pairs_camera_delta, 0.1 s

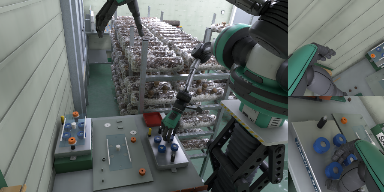R 138 214 1004, -5 87 48, -64 34 -69, 42, tips 15 17 125, 23 74 125, 6 74 126, -10 42 59, -22 41 54. L -65 -184 559, -6 87 48, 97 -5 22, 96, tips 15 12 123, 21 -106 124, 4 -106 125, -13 -107 122, -28 -104 102. Base. Camera 720, 6 -87 -48

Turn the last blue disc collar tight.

R: position x=-1 y=-2 z=+2 rotation rx=+0.6 ry=-15.2 rz=-8.5 thumb thumb_x=+0 thumb_y=+0 thumb_z=+0 index index_x=+0 index_y=+1 index_z=+0 middle middle_x=+0 middle_y=+0 middle_z=+0 ring ring_x=+0 ring_y=-2 ring_z=+5 little little_x=+1 little_y=-1 little_z=+3 | L: position x=+0 y=+0 z=+0 rotation rx=+0.0 ry=+0.0 rz=+0.0 | base forward=+0 left=+0 turn_left=+0.0
